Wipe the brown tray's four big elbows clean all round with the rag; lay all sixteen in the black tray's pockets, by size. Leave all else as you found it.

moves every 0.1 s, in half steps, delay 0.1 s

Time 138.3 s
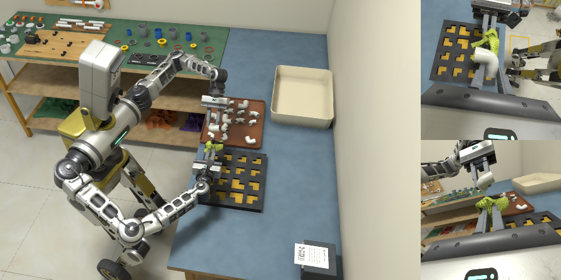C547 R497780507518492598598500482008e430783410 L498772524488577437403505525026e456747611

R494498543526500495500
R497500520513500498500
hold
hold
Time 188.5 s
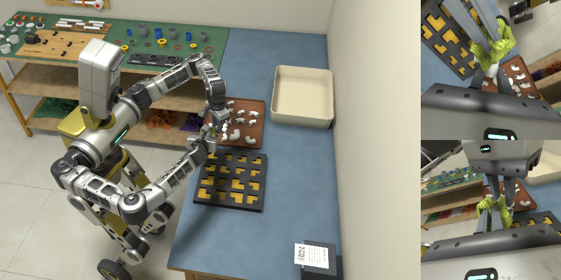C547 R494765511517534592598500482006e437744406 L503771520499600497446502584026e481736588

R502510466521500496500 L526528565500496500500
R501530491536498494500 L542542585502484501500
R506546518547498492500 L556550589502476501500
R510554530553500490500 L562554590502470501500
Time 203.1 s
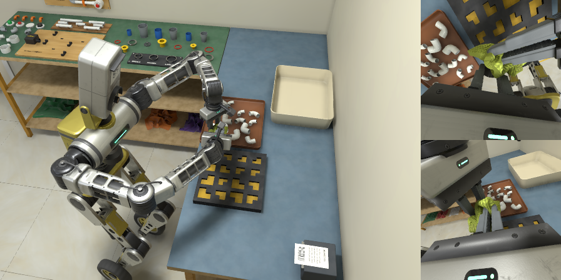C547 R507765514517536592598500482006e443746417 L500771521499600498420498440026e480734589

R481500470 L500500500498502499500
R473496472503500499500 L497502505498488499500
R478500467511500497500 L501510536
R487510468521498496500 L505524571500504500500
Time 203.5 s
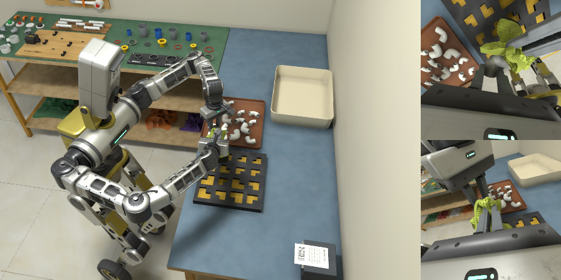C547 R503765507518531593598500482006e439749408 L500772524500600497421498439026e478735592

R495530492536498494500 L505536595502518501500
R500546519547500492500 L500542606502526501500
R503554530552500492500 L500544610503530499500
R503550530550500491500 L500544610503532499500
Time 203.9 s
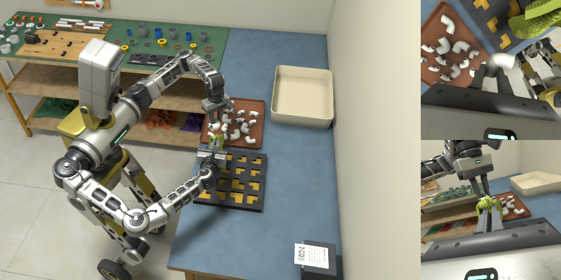C547 R503773508517500598598500483006e434775412 L501780546499600497412498453026e464743606

R502538520537502493500 L498544609503534499500
R500526512524502496500 L498544609501534498500
R500512507513500498500e493518519 L498544609501534498500e422528532
L500544610503534499500e429530524
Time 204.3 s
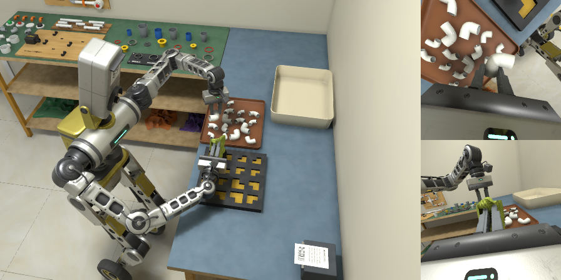C547 R503779512518479596598500482006e431789422 L501790570500600498403499476026e446748615

L501544609503534499500
L500546603503530499500
L498554579503524499500
L499562551503516499500
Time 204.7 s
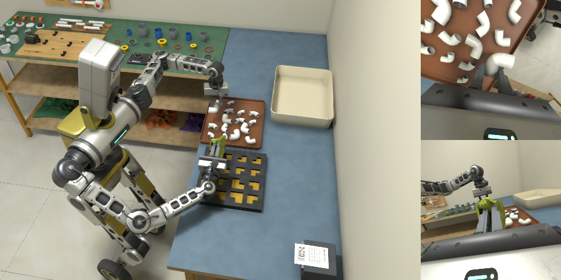C547 R503779512518479596598500482006e431788422 L501801591500600500400500497026e435752618

L501560524500508500500
L500552507
L500542500
L500534500501500498500e504508498
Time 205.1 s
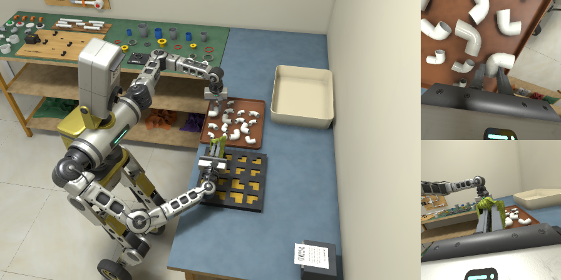C547 R503779512518479596598500482006e431788422 L501812594500600500400500501026e433751618

L500524500e500504500
L501514498500500500514e503502499
Le503504499
hold
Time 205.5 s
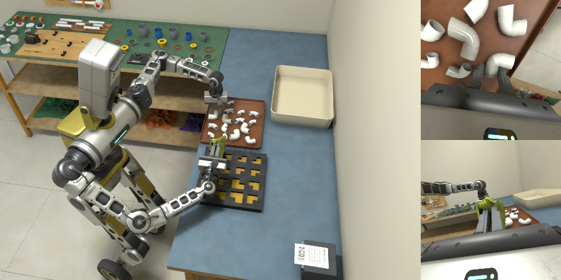C547 R503779512518479596598500482006e431788422 L501816594500600500400500501040e434752618

hold
hold
L500490500
L500476500
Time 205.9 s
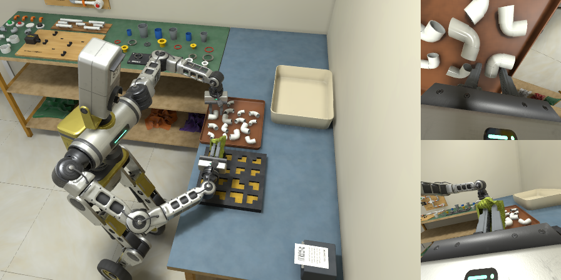C547 R503779512518479596598500482006e431788422 L501815594500600500400500501040e434752618

L498456499500494500500
L498444496500482500500
L493460493500456500500
L490484489500432500500
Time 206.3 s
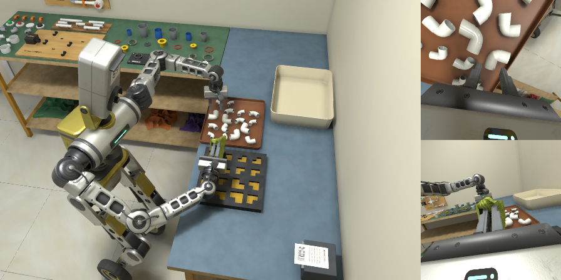C547 R503779512518479596598500482006e431788422 L500806593500600500401500485040e433752619

L488496488500418500500e496506500
L488500488500416500500e496508500
L488500488500416500500e496504500
L487500487500416500500e496502500
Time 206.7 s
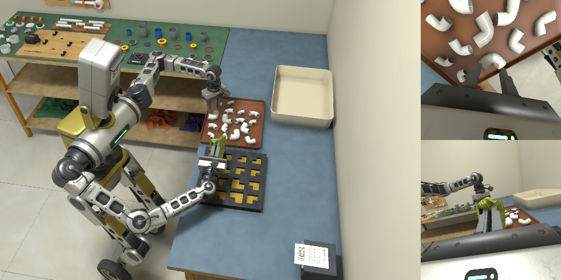C547 R503779512518479596598500482006e431788422 L498805590500600500428500431040e431753619

L487500487500416500500e493504500
L488502488500418500500
L490504489500422500500
L490508489500430500500
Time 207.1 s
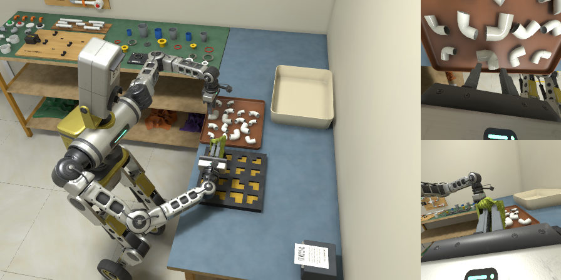C547 R503779512518479596598500482006e431788422 L495805588500600500480500402040e430753619

L493512493500452500500
L495516497500476500500
L498512499
hold
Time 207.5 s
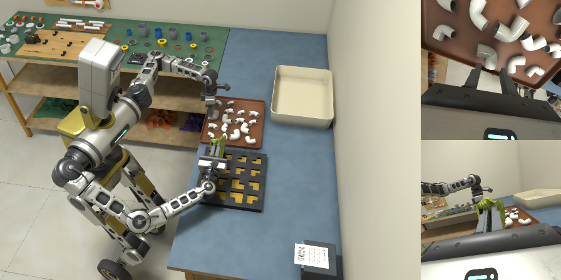C547 R503779512518479596598500482006e431788422 L494808587500600500503500400040e429752619

hold
hold
L500512500e497508501
L499526502
L499530502
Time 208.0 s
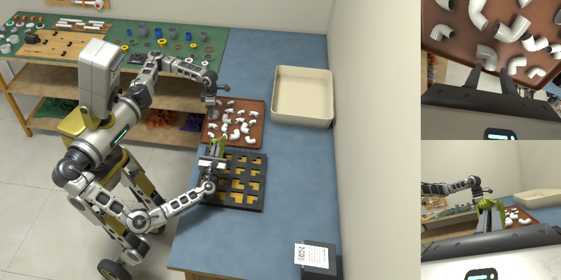C547 R503780512518479596598501482006e431789422 L494811587500600500502500400040e429753619

L500528500
L500522500
L500512500
L500506500
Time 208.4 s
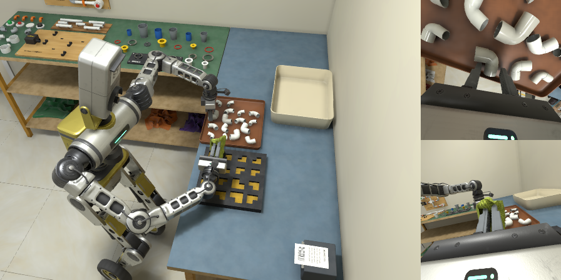C547 R503779512518479596598500482006e431788422 L494815587500600500502500400040e430753619

L500502500500500500460
hold
hold
hold
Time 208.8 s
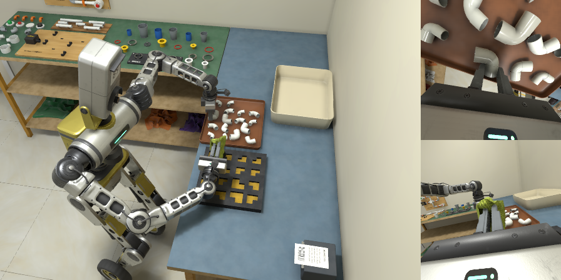C547 R503779512518479596598500482006e431788422 L494816587500600500502500400026e430753619

R497500501
R487500502 L500490500
R477500502 L500474500
R472500504 L500452500
R472500504 L500434496497504501500e497506501
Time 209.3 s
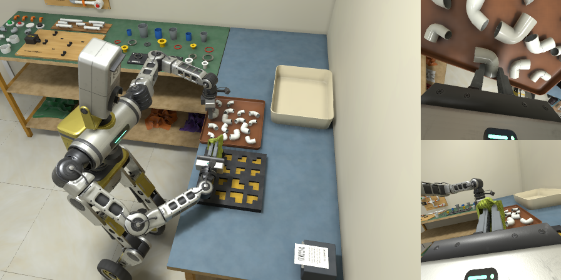C547 R499779512518479596598500482006e429790420 L494810587500600500502500400026e429753619

R482500503 L502422478493520500500e514506497
L502420454486538501500e526502495
L505436428477560500500e536498494
L506452407472578497500e545494492
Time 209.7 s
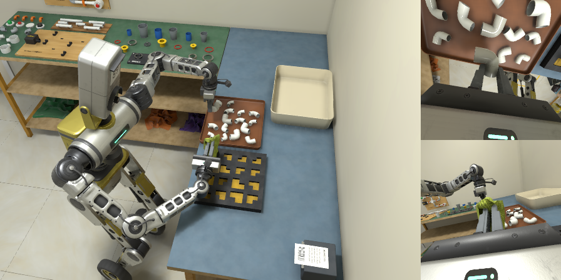C547 R496779513518479596598500482006e428791418 L494794578499599490476490404026e433753618

L508458399468584492500e545492492
L506458398463584487500e544492490
L506458398462584481500
L506460398461582476500
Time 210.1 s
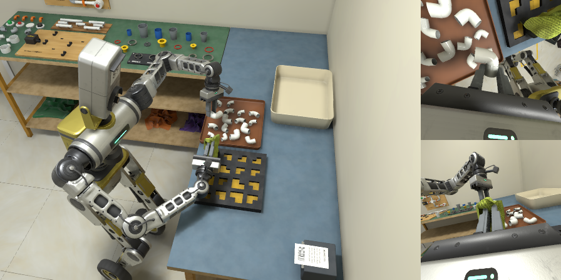C547 R497779513518479596598500482006e428791418 L496785556494594467423475442026e443751616

L506460398461578471500
L507458401462576467500
L508458404462572462500
L507462413464564464500
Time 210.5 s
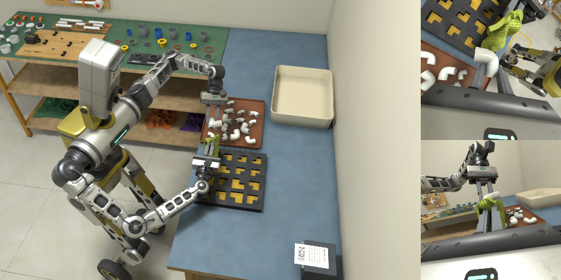C547 R497779513518479596598500482006e428791419 L497776535490584446401488500026e452748613

L505472435473546472500
L502482459481528481500
L501490479490512489500
hold
